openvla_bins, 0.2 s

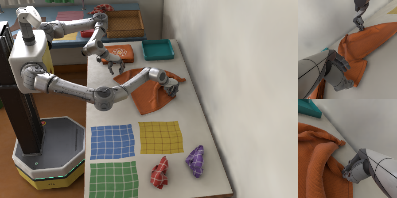R 133 -36 1915, 0 73 69, 84 -37 39, 0, tips 17 44 134, 25 51 135, 6 51 135, -11 51 131. L -212 -175 1994, 1 73 68, -98 15 -15, 34, tips 14 -25 134, 25 -76 136, 7 -76 135, -11 -76 131. Base. Camera 1288, 2 -74 -68

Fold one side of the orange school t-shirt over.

130 122 121 128 128 128 0 128 128 128 128 128 128 128 128 128 128 128 128 128 128 128 128 128 128 85 128 128 128 128 128 128 128 128 128 128 128 128 128 128 128
